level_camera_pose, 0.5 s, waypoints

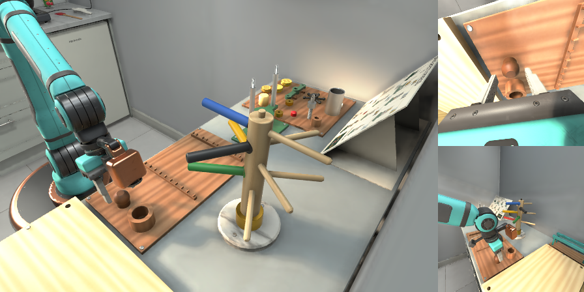R -266 529 512, 20 97 -17, 65 0 76, 58. Camera 580, -1 61 79, 100 2 0
R433632378520597483565500576058

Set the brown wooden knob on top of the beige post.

R433639378519597483566500576058
